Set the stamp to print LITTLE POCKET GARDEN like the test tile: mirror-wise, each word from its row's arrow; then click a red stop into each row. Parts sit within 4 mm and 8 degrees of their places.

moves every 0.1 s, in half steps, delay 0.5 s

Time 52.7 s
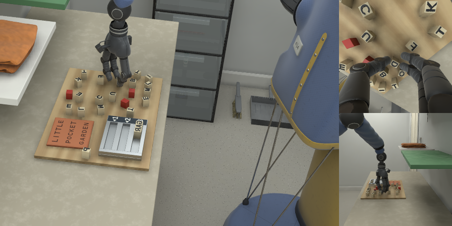C537 R484775655501600500442501581023t500477676i515522678m485522678e523644746

R500490481500522500500i500496499m500492497
R498496472500534500500t500506498
R498502466499544502500e484510476
R497504468499542502500
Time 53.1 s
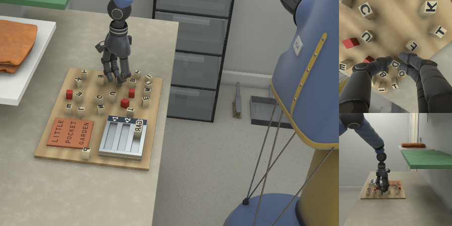C537 R484775655501600500442501581015t500481677i515517678m485520678e523644746

R499502477500532500500
R500500487500518500500
R502498494
hold
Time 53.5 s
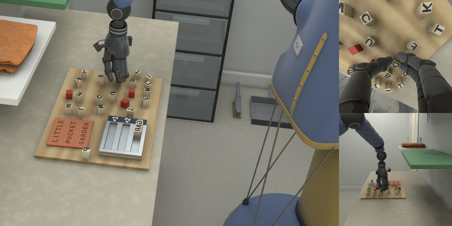C537 R483774651501600500455500589011t500482676i515512676m485520678e522644743

hold
hold
R503498499t500503499m500496499
Rt500499500m500499500
